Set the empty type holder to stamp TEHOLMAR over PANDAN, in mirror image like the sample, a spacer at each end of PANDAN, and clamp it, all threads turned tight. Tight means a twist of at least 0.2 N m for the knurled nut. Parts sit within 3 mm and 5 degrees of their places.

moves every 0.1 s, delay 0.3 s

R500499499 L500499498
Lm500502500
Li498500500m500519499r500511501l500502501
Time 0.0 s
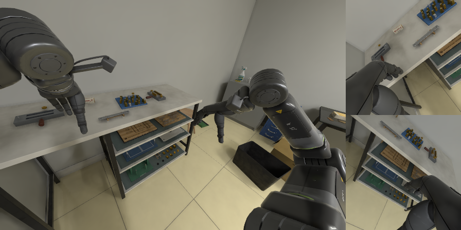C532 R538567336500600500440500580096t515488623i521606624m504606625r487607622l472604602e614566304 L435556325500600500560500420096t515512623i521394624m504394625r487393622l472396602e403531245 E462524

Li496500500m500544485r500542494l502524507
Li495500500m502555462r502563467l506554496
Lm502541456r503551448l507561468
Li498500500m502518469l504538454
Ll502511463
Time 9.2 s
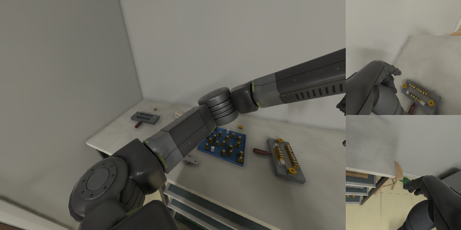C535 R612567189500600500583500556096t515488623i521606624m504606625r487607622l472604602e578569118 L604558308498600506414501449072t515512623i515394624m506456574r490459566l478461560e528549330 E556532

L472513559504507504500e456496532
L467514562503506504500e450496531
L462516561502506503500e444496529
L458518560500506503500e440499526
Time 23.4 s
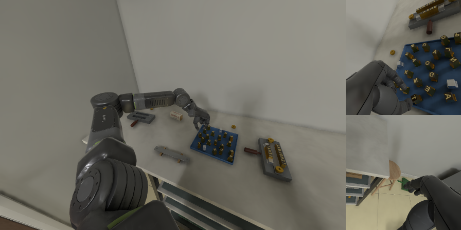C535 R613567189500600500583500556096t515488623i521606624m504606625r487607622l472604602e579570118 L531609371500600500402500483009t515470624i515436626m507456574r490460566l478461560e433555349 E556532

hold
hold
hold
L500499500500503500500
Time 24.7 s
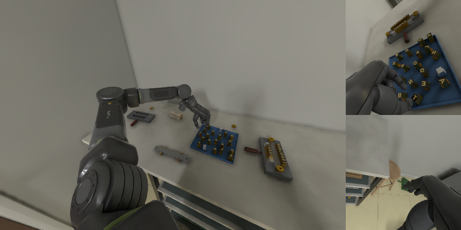C536 R612566189500600500583500556096t515488623i521606624m504606625r487607622l472604602e579569118 L531608371499600500407499538009t515470624i515436626m507456574r490460566l478461560e441551352 E556532

L502500500500540500500
L502501501500538500500
L501504501500535500500e539497504
L501507500500530500500
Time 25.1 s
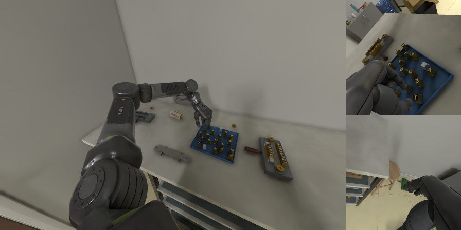C536 R612566189500600500583500556096t515488623i521606624m504606625r487607622l472604602e579569118 L532608371500600500446500584009t515470624i515436626m507456574r490460566l478461560e455549355 E556532

L500506500500521500500
L500505500500513500500
L499502500
hold
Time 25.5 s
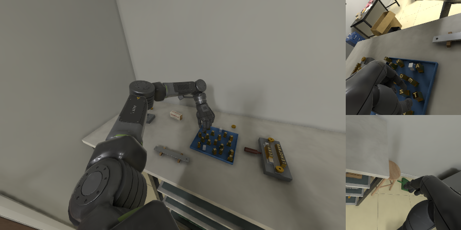C535 R613567189500600500583500556096t515488623i521606624m504606625r487607622l472604602e579570118 L533611371500600500478500598009t515470624i515436626m507456574r490460566l478461560e468550357 E556532

hold
hold
L497504499
L494510499500501500500
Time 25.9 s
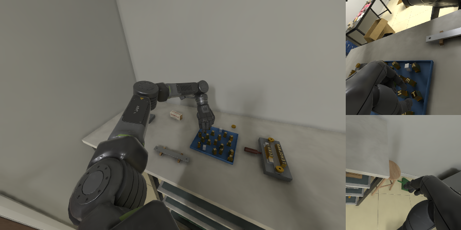C535 R613567189500600500583500556096t515488623i521606624m504606625r487607622l472604602e579570118 L533612371500600500483500598009t515470624i515436626m507456574r490460566l478461560e469550357 E556532

L493514499
L495514499
L498510500
L499507500
L500503500
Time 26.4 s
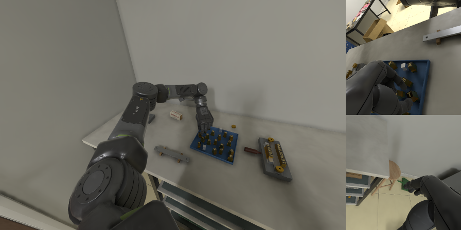C535 R613567189500600500583500556096t515488623i521606624m504606625r487607622l472604602e579570118 L531616371500600500484500599009t515470624i515436626m507456574r490460566l478461560e468552357 E556532

hold
hold
Lt500498501i500503500
Lt500496501i500506500
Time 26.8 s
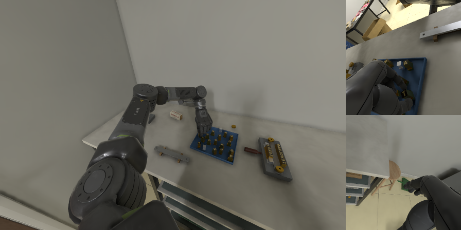C535 R613567189500600500583500556096t515488623i521606624m504606625r487607622l472604602e579570118 L530619371500600500484500599009t515470624i515436626m507456574r490460566l478461560e468553357 E556532

Lt500496500
Lt500494500i501506500
Lt500497499i500502499
Lt501493498i501507498l501500499
Lt501488496i502512496m500500497r500500497l501500497
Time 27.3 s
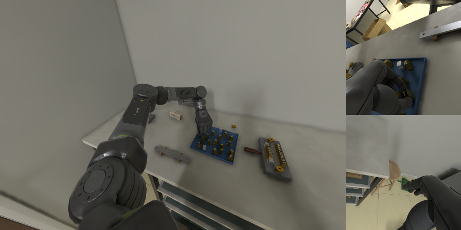C535 R613567189500600500583500556096t515488623i521606624m504606625r487607622l472604602e579570118 L530619371500600500484500599004t515467625i515440626m507456574r490460566l478461560e468553357 E556532

Lt502485495i503515495
L500498500i503515494m500500497r500500497
L500494500t501485495i502515494m500500497r500500497l501500498
L500488500m500500497l501500498
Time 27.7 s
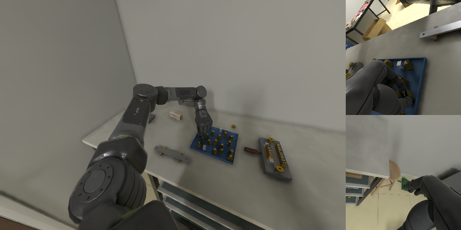C535 R613567189500600500583500556096t515488623i521606624m504606625r487607622l472604602e579570118 L530619371500600500484500599002t515465624i516441626m507456572r490460564l479461557e468553357 E556532

L499479500t502485495i502515495m500500497r500500497l501500498e498489499
L498472500501499500500m500500497r500500497l500500498
L492471504501493500500
L483477510501486501500m500500497r500499497l500500498
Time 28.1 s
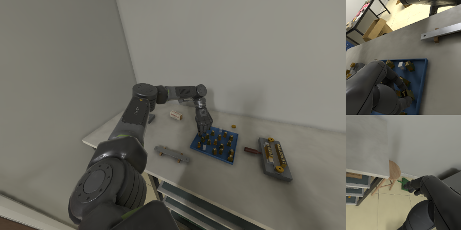C535 R613567189500600500583500556096t515488623i521606624m504606625r487607622l472604602e579570118 L530615371500600500484500599002t515465624i516442625m507456568r490460561l479461555e467551357 E556532

L470486519501475501500
L460494526501466501500m500500497l500499498
L451498531502458501500
L448499532502455501500m500499498r499499499l500499499
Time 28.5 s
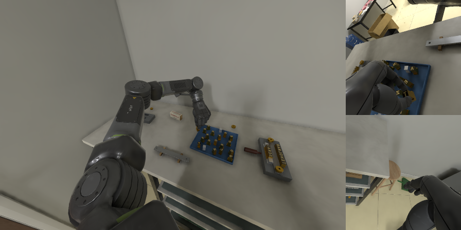C535 R613567189500600500583500556096t515488623i521606624m504606625r487607622l472604602e579570118 L525606375499600501466498594002t515465624i516442626m507456565r491459557l479461553e458549356 E556532

L447498533502453502500
L448498534502454502500
L449499534502454502500r500498499l500499499
L448499534501454503500
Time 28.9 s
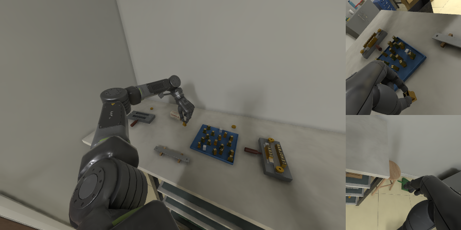C535 R613567189500600500583500556096t515488623i521606624m504606625r487607622l472604602e579570118 L505606388496600502419496559002t515465624i516442626m507455563r490459556l478459551e435555350 E556532

L449499533500454503500e472521479
L449499534500454503500e478519483
L449499534500454503500e482517484
L449498535500455503500
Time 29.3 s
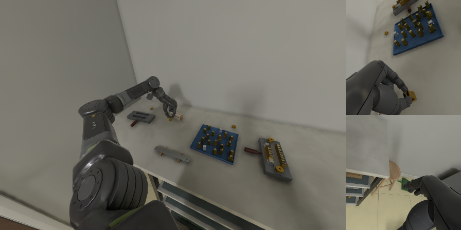C535 R613567189500600500583500556096t515488623i521606624m504606625r487607622l472604602e580570118 L484605401492600500400492500002t515465624i516442626m507455563r490457556l478458551e421562342 E556532

L449499535499454503500
L449500534499455503500
L454502531499459503500
L461504526499465502500
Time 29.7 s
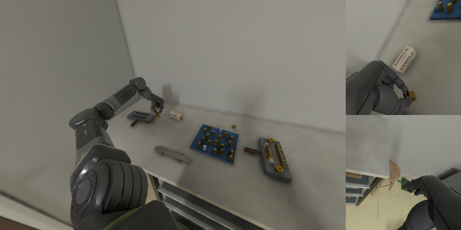C535 R613567189500600500583500556096t515488623i521606624m504606625r487607622l472604602e580570118 L464605415492599493420489441002t515465624i516442626m507455563r490457556l478458550e415567337 E556532

L474504519499475502500
L486503511500486502500
L496501505500494501500
hold
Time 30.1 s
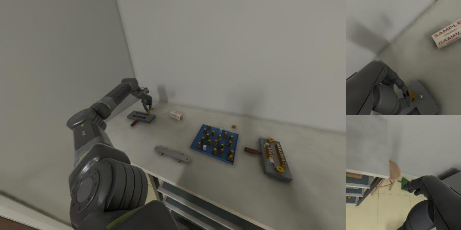C535 R613567189500600500583500556096t515488623i521606624m504606625r487607622l472604602e580570118 L447607425495599487459486410002t515465624i516442626m507455563r490457556l478458550e415566337 E556532

hold
hold
hold
hold
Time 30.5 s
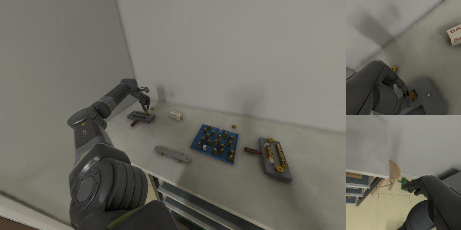C535 R613567189500600500583500556096t515488623i521606624m504606625r487607622l472604602e580570118 L446608426495599487462486409002t515465624i516442626m507455563r490457556l478458550e415566338 E556532

L503499500
hold
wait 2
L501497500500500501500
L501496501500499501500
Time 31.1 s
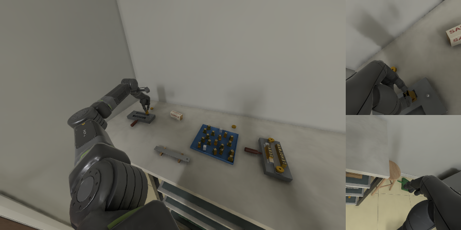C535 R613567189500600500583500556096t515488623i521606624m504606625r487607622l472604602e580570118 L446608426495599487462486409002t515465624i516442626m507455563r490457556l478458550e416565338 E556532

L501495504501498502500
L501495505501497502500
L501495505501498502500
L501496503500499502500
hold
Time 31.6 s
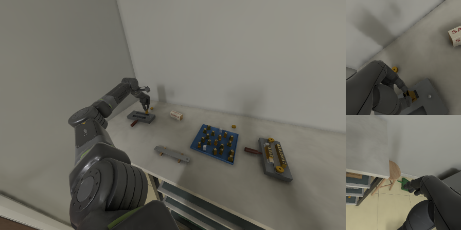C535 R613567189500600500583500556096t515488623i521606624m504606625r487607622l472604602e580570118 L446606428493599488464486408002t515465624i516442626m507455563r490457556l478458550e416565339 E556532

hold
hold
L501500500
L500502501500501499500
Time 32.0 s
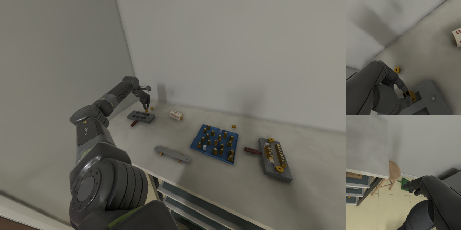C535 R613567189500600500583500556096t515488623i521606624m504606625r487607622l472604602e580570118 L446606428491599488465485407002t515465624i516442626m507455563r490457556l478458550e417564339 E556532

L500504502500501498500
L499504502500502498500
L500504501
L500505500
L501505499
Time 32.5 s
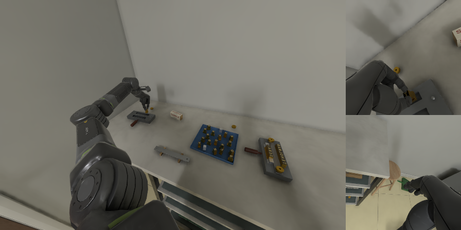C535 R613567189500600500583500556096t515488623i521606624m504606625r487607622l472604602e580570118 L446607429493599488463486408002t515465624i516442626m507455563r490457556l478458550e418564339 E556532

L501505499
L502505500
L502505500
L502505499
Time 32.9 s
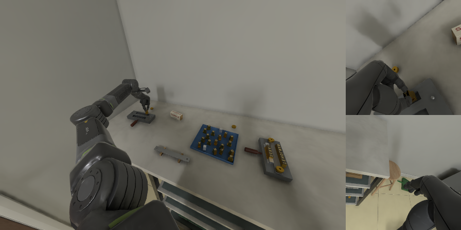C535 R613567189500600500583500556096t515488623i521606624m504606625r487607622l472604602e580570118 L445610429494599488463486408002t515465624i516442626m507455563r490457556l478458550e417564339 E556532

L502505499
L502505500
L501504500
L502502501
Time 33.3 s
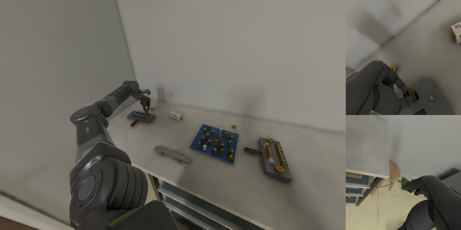C535 R613567189500600500583500556096t515488623i521606624m504606625r487607622l472604602e580570118 L446612429493599488463486408002t515465624i516442626m507455563r490457556l478458550e417564339 E556532

L502501502
L502501501502500499500e499506498
L501503499505500498500
L501505498507500497500
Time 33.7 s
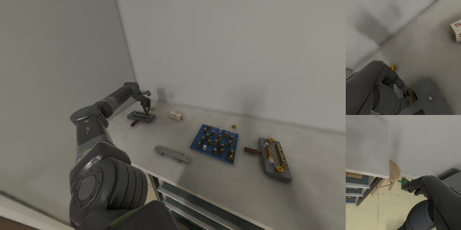C535 R613567189500600500583500556096t515488623i521606624m504606625r487607622l472604602e580570118 L446614430494599488463486408002t515466625i516442626m507455563r490457556l478458550e418564340 E556532

L500506496508500497500
L501506496507500497500
L501506498505500498500
L501504499
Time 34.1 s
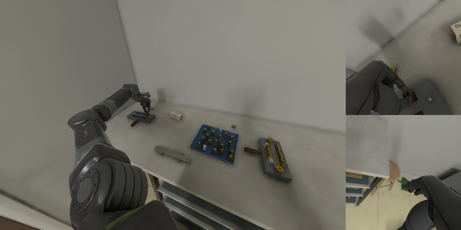C535 R613567189500600500583500556096t515488623i521606624m504606625r487607622l472604602e580570118 L446615429497600497462497407002t515466624i516443626m507455562r490457556l478458550e414568336 E556532

hold
L501500502
L501500502498500501500
hold
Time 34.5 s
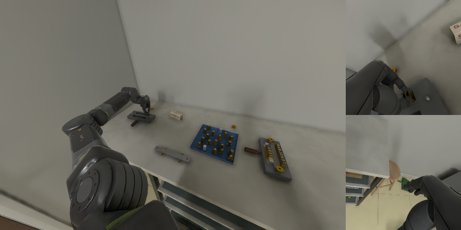C535 R613567189500600500583500556096t515488623i521606624m504606625r487607622l472604602e580570118 L446615429499600501462500407002t515466624i516443626m507455562r490457556l478458550e411570334 E556532

hold
hold
hold
L501497502497500501500
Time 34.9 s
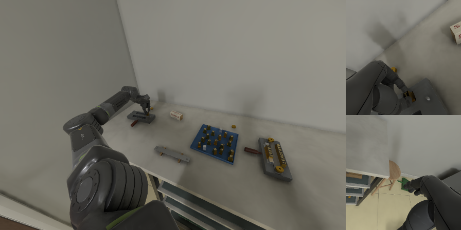C535 R613567189500600500583500556096t515488623i521606624m504606625r487607622l472604602e580570118 L446615429498600499463498407002t515466625i516443626m507455562r490457556l478458550e412569334 E556532

L501494503496500502500
L501490504495500502500
L501487503495500502500
L501486502495500503500t501487496i502508497
L501489501495500503500i501506497m500500501l500500501
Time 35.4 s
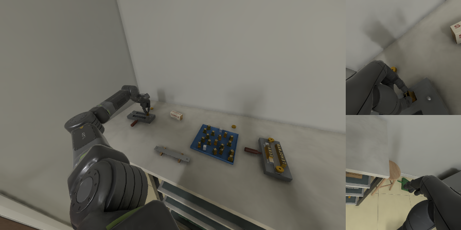C535 R613567189500600500583500556096t515488623i521606624m504606625r487607622l472604602e580570118 L446614429497600495463494407003t515466625i516443626m507455562r490457556l478458550e414567336 E556532

L501491501496500502500t499503501i499496502m499501512r500503511l501503509
Lt499500501i499499502
hold
Lt500497501i500503500
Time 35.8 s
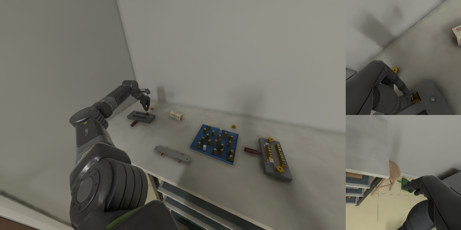C535 R613567189500600500583500556096t515488623i521606624m504606625r487607622l472604602e580570118 L445609430494599488463487408000t516459623i517449624m507455563r490457556l478459551e418564340 E556532

Lt500496500
Lt500496499i501507498r500500499l500499500
Re500499500 Lt501491497i502511496m500500497r500500497l500499498e499494500
Lt501495498i501506498l501500497
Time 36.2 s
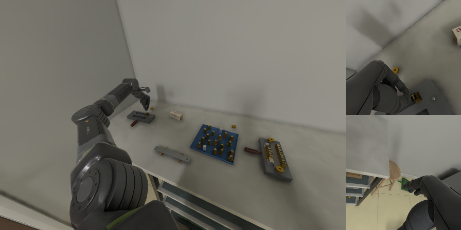C535 R613567189500600500583500556096t515488623i521606624m504606625r487607622l472604602e580570118 L446609430493599487463486408000t515460625i516447626m506456574r490460566l479461559e418564340 E556532

Re500499500 Lm500500497r500500497l501500497e499491500
Lm500500497r500500497
Re500499500 Lt501496498m500500497r500499498l500499498e500491500
Lr500499498
